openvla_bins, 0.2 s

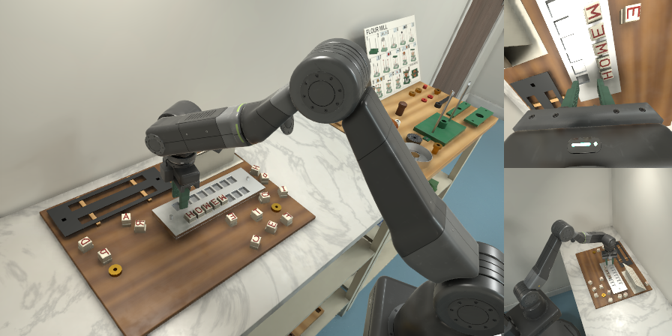R -177 74 983, -13 77 63, 51 60 -62, 34. Base. Camera 1588, 14 -76 -63

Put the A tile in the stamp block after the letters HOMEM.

92 134 114 126 144 143 78 128 128 128
